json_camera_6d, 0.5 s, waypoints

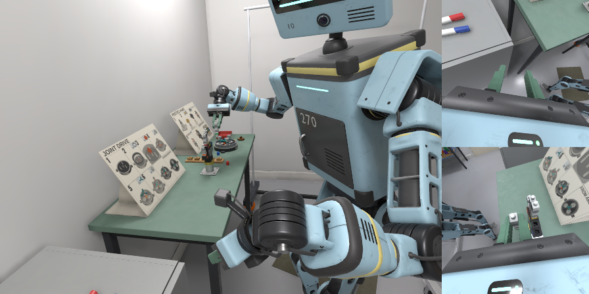R -22 -106 1255, -12 86 -50, -97 0 23, 14. L 5 219 532, -41 53 74, 75 -27 61, 41. Base. Camera 1354, -7 -94 -33
{"right": {"position": [-0.022, -0.106, 1.255], "rotation": [-0.195, -0.510, -0.838, -0.974, -0.003, 0.228], "gripper": 0.014}, "left": {"position": [0.005, 0.219, 0.532], "rotation": [-0.521, -0.806, 0.281, 0.747, -0.271, 0.608], "gripper": 0.041}, "base": [0.000, 0.000, 0.000]}

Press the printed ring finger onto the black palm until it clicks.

{"right": {"position": [-0.069, -0.085, 1.263], "rotation": [-0.196, -0.506, -0.840, -0.973, -0.009, 0.232], "gripper": 0.000}, "left": {"position": [0.005, 0.219, 0.532], "rotation": [-0.521, -0.806, 0.281, 0.747, -0.271, 0.608], "gripper": 0.041}, "base": [0.000, 0.000, 0.000]}
